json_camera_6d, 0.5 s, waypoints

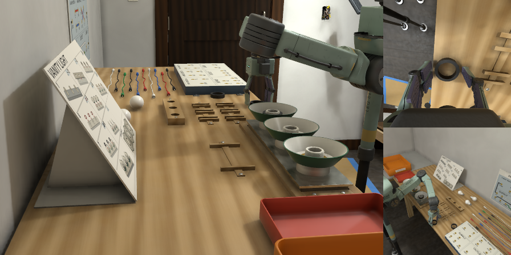R 233 -97 1529, -1 95 32, -97 7 -25, 67. Base. Camera 1253, 1 -95 -31
{"arm": {"position": [0.233, -0.097, 1.529], "rotation": [0.261, 0.307, -0.915, -0.965, 0.071, -0.252], "gripper": 0.067}, "base": [0.000, 0.000, 0.000]}

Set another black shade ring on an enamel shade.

{"arm": {"position": [0.233, -0.094, 1.530], "rotation": [0.261, 0.308, -0.915, -0.965, 0.071, -0.251], "gripper": 0.048}, "base": [0.000, 0.000, 0.000]}
